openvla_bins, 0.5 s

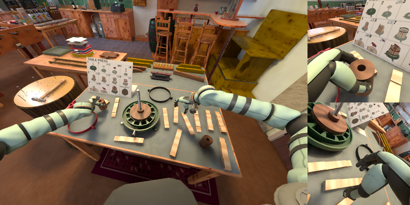R 162 39 620, -2 68 73, -60 -60 54, 57, tips 13 4 105, 20 74 105, 5 74 106. L -365 4 710, 36 11 93, 83 42 -37, 45, tips 13 -13 104, 19 -72 107, 5 -71 105. Base. Head -7 40. Camera 617, 2 -68 -73

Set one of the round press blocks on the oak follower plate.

128 128 128 128 128 128 180 128 128 128 128 128 128 128 128 128 188 95 73 126 148 145 96 128 128 128 128 128 128 128 128 128 128 128 128 128 128
